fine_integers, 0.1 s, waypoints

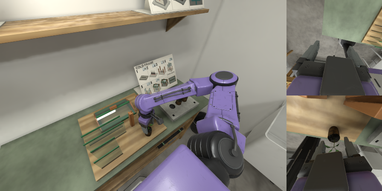R 330 -250 113, -14 -5 -99, 37 -93 0, 63. L 400 441 380, 0 0 -100, 0 -100 0, 94. Base. Head -37 46. Camera 114 -48 685, 56 -42 -72, -60 -80 0
33038,-24996,11317,30529,5908,-2239,6287,40005,44083,38009,31414,3,8,9400,0,0,0,-6440,8001

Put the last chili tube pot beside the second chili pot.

32969,-24989,8418,30476,6000,-2208,6287,39961,44045,37923,31415,5,5,9400,-2,0,-10,-6432,8000
